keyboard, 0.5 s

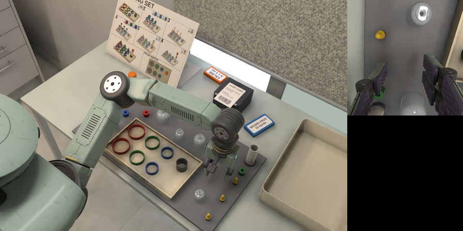R 145 948 549, 0 100 0, -86 0 51, 51. Base. Camera 1044, 0 77 64, 100 0 0

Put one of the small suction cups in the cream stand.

> a41 f1 s39
